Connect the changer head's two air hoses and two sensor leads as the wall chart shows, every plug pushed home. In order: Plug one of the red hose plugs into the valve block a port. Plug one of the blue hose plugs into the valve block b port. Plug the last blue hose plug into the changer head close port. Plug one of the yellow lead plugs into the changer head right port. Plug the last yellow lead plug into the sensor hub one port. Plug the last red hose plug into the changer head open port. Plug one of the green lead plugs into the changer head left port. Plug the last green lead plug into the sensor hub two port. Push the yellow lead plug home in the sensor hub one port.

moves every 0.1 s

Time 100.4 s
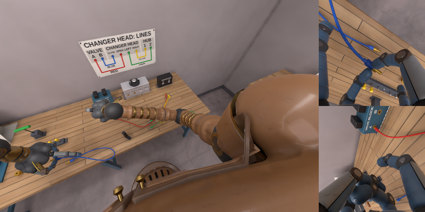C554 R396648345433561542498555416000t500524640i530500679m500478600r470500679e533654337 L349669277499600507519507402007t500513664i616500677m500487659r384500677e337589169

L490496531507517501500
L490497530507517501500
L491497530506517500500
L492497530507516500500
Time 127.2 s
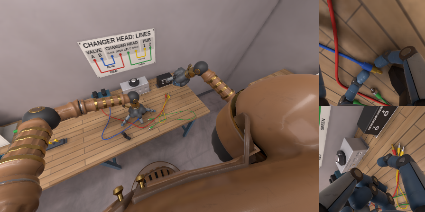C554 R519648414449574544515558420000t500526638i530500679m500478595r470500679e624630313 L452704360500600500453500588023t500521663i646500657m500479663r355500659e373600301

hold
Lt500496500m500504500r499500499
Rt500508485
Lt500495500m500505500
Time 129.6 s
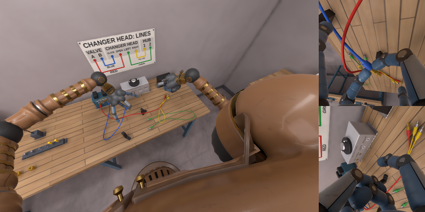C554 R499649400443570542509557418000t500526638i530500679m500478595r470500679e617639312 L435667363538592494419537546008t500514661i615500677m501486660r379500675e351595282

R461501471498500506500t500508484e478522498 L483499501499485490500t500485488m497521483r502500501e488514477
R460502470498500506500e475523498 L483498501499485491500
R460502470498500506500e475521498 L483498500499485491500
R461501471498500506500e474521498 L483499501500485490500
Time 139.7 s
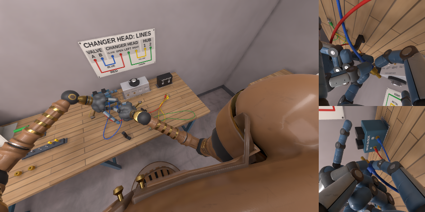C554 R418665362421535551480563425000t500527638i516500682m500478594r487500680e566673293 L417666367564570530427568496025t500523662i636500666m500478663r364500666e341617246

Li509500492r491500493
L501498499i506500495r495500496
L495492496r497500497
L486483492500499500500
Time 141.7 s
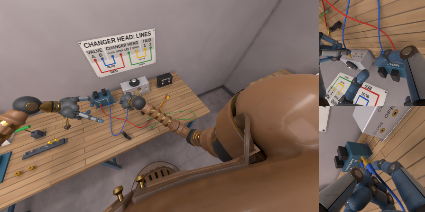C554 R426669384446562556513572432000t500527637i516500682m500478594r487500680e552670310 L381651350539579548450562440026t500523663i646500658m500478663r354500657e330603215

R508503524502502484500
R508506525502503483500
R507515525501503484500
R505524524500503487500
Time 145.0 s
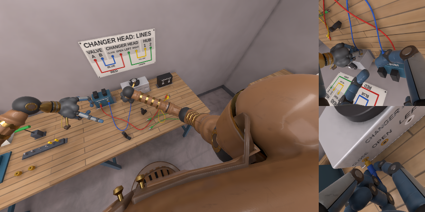C554 R426690408474581553536559428000t500527638i516503681m500477594r487502680e542653338 L381651350539579548450562440026t500523663i646500658m500478663r354500657e331603215

hold
Rt500507484i507500501m500500509r493500501
hold
Ri507500501r493500501
Rt500508485m500500509r493500500
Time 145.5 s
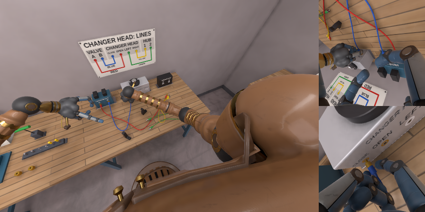C554 R426690409473580553536559428000t500527637i522503682m500477594r481502681e542653338 L381651350539579548450562440026t500523663i646500658m500478663r354500657e331603215

Rt500508486i502499499m500500509r494499500
Ri503498499r496498499
Rt500508485i503497499
Rt500507484i502498498
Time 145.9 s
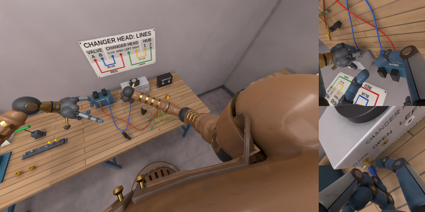C554 R425690409473580553536559428000t500527638i525501681m500477594r476501680e542653338 L381651350539579548450562440026t500523663i646500658m500478663r354500657e331603215

Ri500499498r500500499
Rr500500499
Rt500508485
Rt500508485
hold
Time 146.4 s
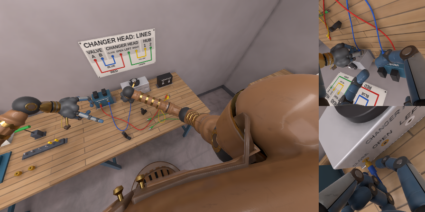C554 R425690409473580553536559428000t500527637i524500679m500477594r476500679e542653338 L381651350539579548450562440026t500523663i646500658m500478663r354500657e331603215

R504500495502501501500t500508486m500500509
R506502491505501502500
R506502490506501503500
R506501490505501503500t500507484
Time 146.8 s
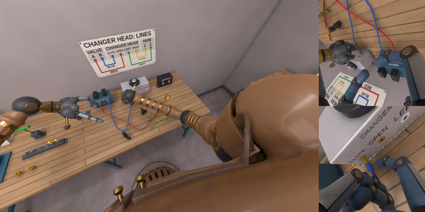C554 R427690406472577558534564431000t500527638i524500679m500477594r476500679e544657333 L381651350539579548450562440026t500523663i646500658m500478663r354500657e331603215

R504500494503501502500
hold
hold
Rt500508485
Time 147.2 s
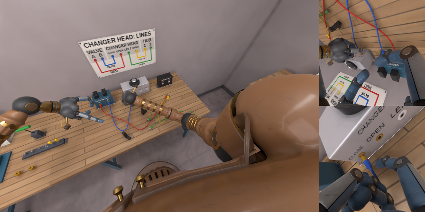C554 R428691405471575560532567433000t500526637i525500679m500477594r476500679e545659331 L381651350539579548450562440026t500523663i646500658m500478663r354500657e331603215

Ri493500500m500500510r507500500
Rt500508486
Ri493500500r507500500
Rt500508485i492500499r508500499
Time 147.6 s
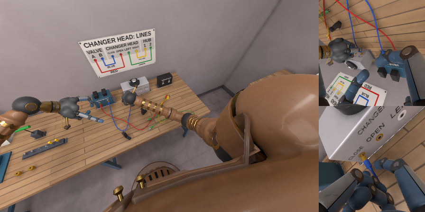C554 R428690405471575560532567433000t500527638i518500679m500477594r482500679e545659331 L381651350539579548450562440026t500523663i646500658m500478663r354500657e331603215

Ri491500498r509500498
Rt500507484i489500496r510500496
Ri490500495r511499495
Ri487499493r512499493
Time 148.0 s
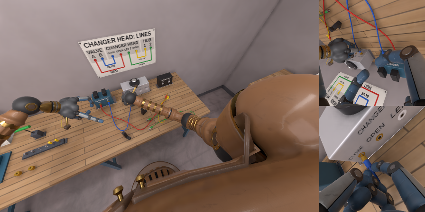C554 R428690405471575560532567433000t500526637i511500678m500476594r488500678e546659331 L381651350539579548450562440026t500523663i646500658m500478663r354500657e331603215

Rt500508485i486499492
Rt500508486i485499491
hold
Rt500508487
Rt500508486
hold
R502498500
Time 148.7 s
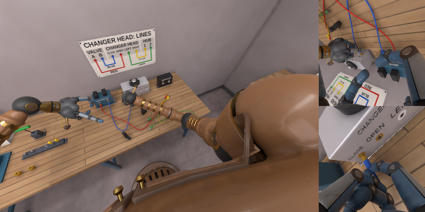C554 R428690405471575560532567433000t500527638i511500678m500477594r488500678e545659331 L381651350539579548450562440026t500523663i646500658m500478663r354500657e331603215

R502498501
R501498503
R500498504
R499498505
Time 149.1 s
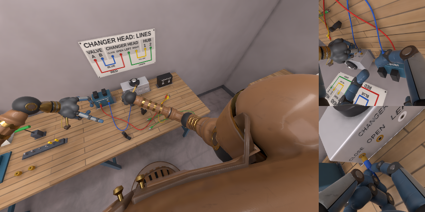C554 R427690405471575560532566433000t500527638i511501678m500477595r488501678e545658332 L381651350539579548450562440026t500523663i646500658m500478663r354500657e331603215

R498498506501500500500
R498498507
R498499508
R498499509
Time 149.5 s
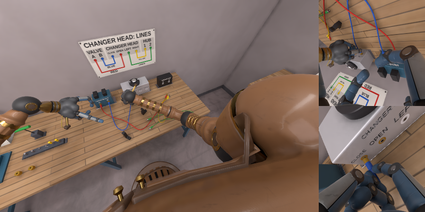C554 R426690407471575560533566433000t500527638i510505677m500477595r488505678e544657334 L380651350539579548450562440026t500523663i646500658m500478663r354500657e330603215

R498499509t500507487i487492493
R498499508i487489492
Ri486489491
Ri485489491
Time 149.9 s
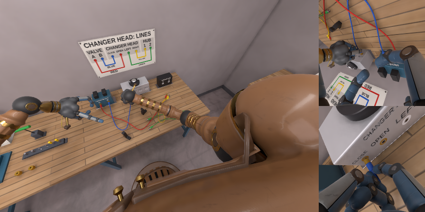C554 R426689408472575560533566432000t500527638i510507677m500477594r488507677e543656335 L380651351539579548450562440026t500523663i646500658m500478663r354500657e330603216

Rt500507485i486489491
Rt500507484
R499499508
R499499508
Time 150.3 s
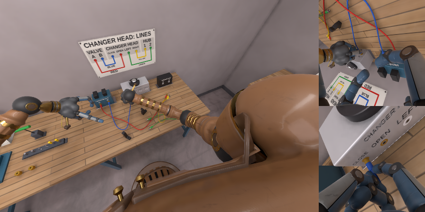C554 R426689409472575560533566432000t500526637i511505677m500476595r489506677e543656335 L380651351539579548450562440026t500523663i646500658m500478663r354500657e330603215

R500499508
R500499508
R499499508
hold
hold
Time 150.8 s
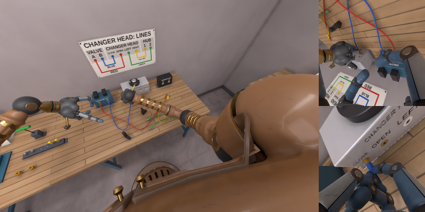C554 R425689409472575560533566432000t500526637i511506677m500476594r489506677e543656336 L380651351539579548450562440026t500523663i646500658m500478663r354500657e330603216

R501500504
R503501501
R503502499
R503501498
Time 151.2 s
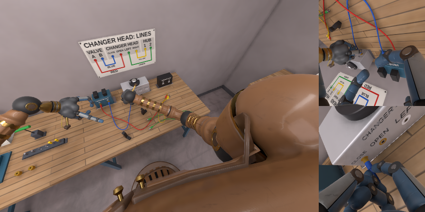C554 R427690408471575560533567433000t500527637i511501677m500476594r489502677e544657334 L381651350539579548450562440026t500523663i646500658m500478663r354500657e331603215

R503501498t500508486i490497496m500501510
Rt500508485i491497497
R502500500
Ri489498495
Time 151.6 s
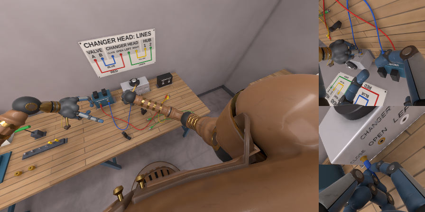C554 R427690407471574560532567433000t500527637i510500678m500477595r487500678e545658333 L381651350539579548450562440026t500523663i646500658m500478663r354500657e331603215

Rt500507487i487498492
Ri485498491
Ri507499501r493500501
hold
Rt500507485i507499501r493500501
Rt500507484i507500500r493500500
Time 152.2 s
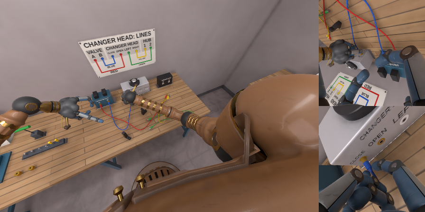C554 R427690407471574560532567433000t500527637i515499679m500477594r481500679e545658333 L381651350539579548450562440026t500523663i646500658m500478663r354500657e331603215

Ri507501500r493500500
Rt500507487i507501500r493500500
Ri507501500r492500500
Ri508500500r495500500
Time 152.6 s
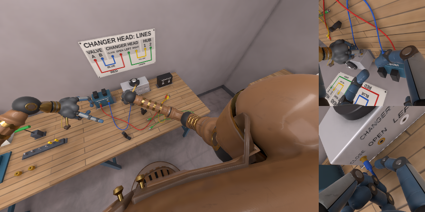C554 R427690407471574560532567433000t500526637i523500678m500477595r473500679e545658333 L381651350539579548450562440026t500523663i646500658m500478663r354500657e331603215

Ri507500501
hold
R501499499t500507487
hold
Rt500507486
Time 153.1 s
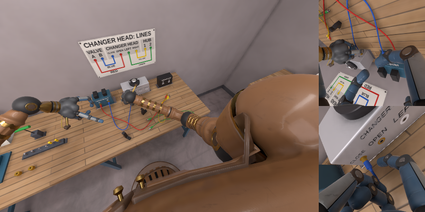C554 R427690407471574560532567433000t500527638i530500679m500476595r471500679e545658333 L381651350539579548450562440026t500523663i646500658m500478663r354500657e331603215

R502498499 Lt500503500m500497500
R504488495t500507484 Lt500508500m500491500
R506477490m500501510 L502499500500501500500t500512503m500486504
R509466487 L508501504499504501500t500511506m500488506
